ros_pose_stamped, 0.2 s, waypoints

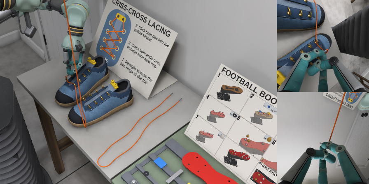R 478 -166 623, 78 59 -21, -54 80 25, 7, tips 0 24 111, 4 2 145, -5 2 145. L 459 108 118, -30 -41 -86, -73 -48 48, 9, tips 0 -28 102, 4 -1 145, -5 -1 145. Base. Camera 460 -954 1000, 18 69 -70, 97 -26 0
right_pose: {position: {x: 0.4779, y: -0.1660, z: 0.6229}, orientation: {x: -0.151, y: 0.762, z: 0.275, w: 0.567}}
right_gripper: {position: 0.0070}
right_thumb: {thumb_x: 0.0000, thumb_y: 0.0242, thumb_z: 0.1110}
right_index: {index_x: 0.0039, index_y: 0.0020, index_z: 0.1448}
right_middle: {middle_x: -0.0054, middle_y: 0.0023, middle_z: 0.1449}
left_pose: {position: {x: 0.4590, y: 0.1076, z: 0.1175}, orientation: {x: 0.860, y: -0.436, z: -0.041, w: 0.260}}
left_gripper: {position: 0.0092}
left_thumb: {thumb_x: 0.0000, thumb_y: -0.0280, thumb_z: 0.1021}
left_index: {index_x: 0.0045, index_y: -0.0011, index_z: 0.1448}
left_middle: {middle_x: -0.0051, middle_y: -0.0014, middle_z: 0.1447}
base: {forward: 0.0000, left: 0.0000, turn_left: 0.000}

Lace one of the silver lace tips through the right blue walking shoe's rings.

right_gripper: {position: 0.0132}
right_index: {index_x: -0.0109, index_y: -0.0003, index_z: 0.1357}
right_middle: {middle_x: 0.0090, middle_y: 0.0006, middle_z: 0.1374}
left_pose: {position: {x: 0.4590, y: 0.1077, z: 0.1175}, orientation: {x: 0.860, y: -0.436, z: -0.041, w: 0.260}}
left_gripper: {position: 0.0197}
left_thumb: {thumb_x: 0.0000, thumb_y: -0.0279, thumb_z: 0.1017}
left_index: {index_x: -0.0122, index_y: 0.0012, index_z: 0.1349}
left_middle: {middle_x: 0.0126, middle_y: 0.0016, middle_z: 0.1338}
base: {forward: 0.0000, left: -0.0002, turn_left: 0.000}
